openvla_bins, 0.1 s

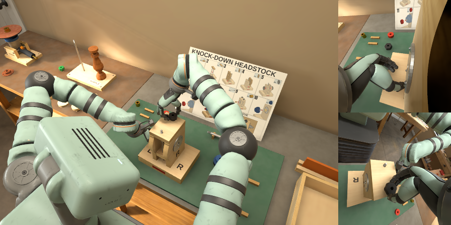R 11 10 896, 25 64 72, -96 27 9, 25, tips 5 20 103, 20 57 105, 5 58 104. L -59 124 1021, 50 78 38, 7 40 -91, 39, tips 12 -14 104, 20 -65 105, 5 -65 105. Base. Camera 908, -3 -68 -74

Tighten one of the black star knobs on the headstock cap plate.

128 128 128 128 131 131 32 128 128 128 128 128 128 128 128 128 128 128 128 128 128 128 148 128 128 128 128 128 128 128 128 128 128 128 128
